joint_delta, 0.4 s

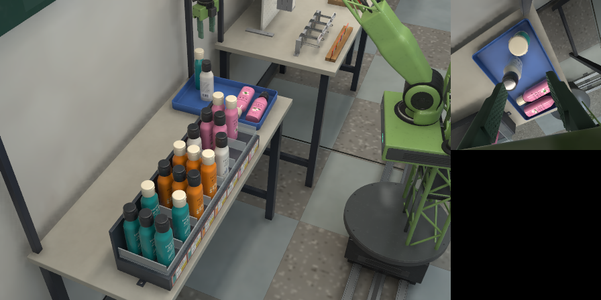R joints 8 38 82 0 59 20, 935 -119 286, 0 -1 -100, -46 -89 1, 58. Torso joints 610. Base. Camera 465 1756 1374, 15 -73 -67, -98 -20 0

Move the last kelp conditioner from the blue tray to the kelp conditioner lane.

R504523454500523496500 B500500500
